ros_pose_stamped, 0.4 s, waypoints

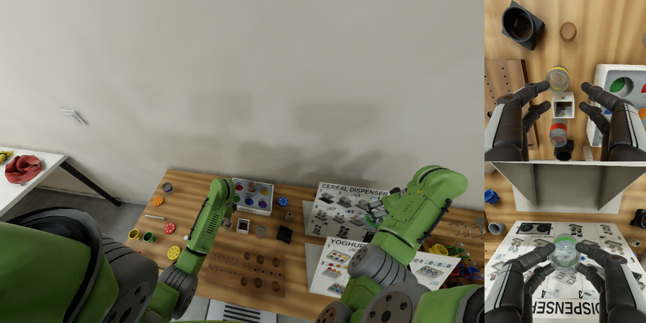R 432 -479 250, 0 0 -100, -5 100 0, 30, tips 19 -22 146, 18 24 146, -18 23 147, -18 -24 147. L 389 128 114, 0 0 -100, 100 -4 0, 47, tips 18 32 146, 18 -32 147, -18 -31 147, -18 32 146. Base. Camera 111 10 876, 63 10 -77, 16 -99 0
right_pose: {position: {x: 0.4319, y: -0.4788, z: 0.2501}, orientation: {x: 0.025, y: -1.000, z: 0.001, w: 0.000}}
right_gripper: {position: 0.0296}
right_thumb: {thumb_x: 0.0189, thumb_y: -0.0221, thumb_z: 0.1461}
right_index: {index_x: 0.0184, index_y: 0.0235, index_z: 0.1465}
right_middle: {middle_x: -0.0184, middle_y: 0.0235, middle_z: 0.1466}
right_ring: {ring_x: -0.0184, ring_y: -0.0241, ring_z: 0.1469}
left_pose: {position: {x: 0.3893, y: 0.1280, z: 0.1136}, orientation: {x: 0.721, y: 0.693, z: -0.001, w: 0.001}}
left_gripper: {position: 0.0473}
left_thumb: {thumb_x: 0.0180, thumb_y: 0.0316, thumb_z: 0.1464}
left_index: {index_x: 0.0184, index_y: -0.0317, index_z: 0.1466}
left_middle: {middle_x: -0.0184, middle_y: -0.0314, middle_z: 0.1466}
left_ring: {ring_x: -0.0184, ring_y: 0.0316, ring_z: 0.1464}
base: {forward: 0.0000, left: 0.0000, turn_left: 0.000}

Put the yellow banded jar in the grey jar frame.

right_pose: {position: {x: 0.4301, y: -0.4781, z: 0.2513}, orientation: {x: 0.025, y: -1.000, z: 0.001, w: -0.001}}
right_gripper: {position: 0.0146}
right_thumb: {thumb_x: 0.0186, thumb_y: -0.0119, thumb_z: 0.1430}
right_index: {index_x: 0.0194, index_y: 0.0056, index_z: 0.1396}
right_middle: {middle_x: -0.0174, middle_y: 0.0056, middle_z: 0.1397}
right_ring: {ring_x: -0.0174, ring_y: -0.0049, ring_z: 0.1399}
left_pose: {position: {x: 0.3723, y: 0.1347, z: 0.1129}, orientation: {x: 0.721, y: 0.693, z: -0.001, w: 0.000}}
left_thumb: {thumb_x: 0.0184, thumb_y: 0.0312, thumb_z: 0.1464}
left_index: {index_x: 0.0184, index_y: -0.0318, index_z: 0.1465}
left_middle: {middle_x: -0.0184, middle_y: -0.0315, middle_z: 0.1465}
left_ring: {ring_x: -0.0184, ring_y: 0.0319, ring_z: 0.1463}
